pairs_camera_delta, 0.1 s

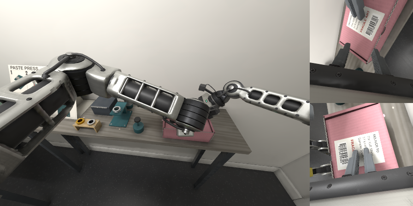R 178 62 518, -61 54 58, 15 -64 75, 12. L 103 70 431, 10 21 97, 1 98 -21, 51. Base. Head 6 39. Camera 472, 0 -78 -63

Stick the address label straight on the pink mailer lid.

R: position x=-2 y=+2 z=-18 rotation rx=+0.3 ry=+0.0 rz=-0.1 | L: position x=-36 y=-21 z=+1 rotation rx=-4.5 ry=+0.1 rz=-6.5 grip=+8 | base forward=+0 left=+0 turn_left=+0.0
